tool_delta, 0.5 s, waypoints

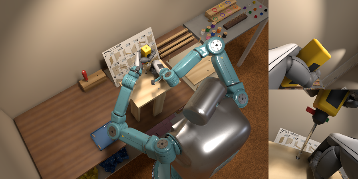R 78 1210 846, -33 90 28, -15 -34 93, 0, tips 21 44 81, 17 51 125, 6 43 75. L 85 1043 853, 90 -5 43, 43 -1 -90, 0, tips 19 -38 119, 21 -51 121, 5 -43 119. Base. Camera 2397, -2 86 51, 100 2 0

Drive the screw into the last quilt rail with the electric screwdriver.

R495498516503498500500t500500500i499501500m500500500 L482495501498503498500t500481492i498519491m500501500 B500500500
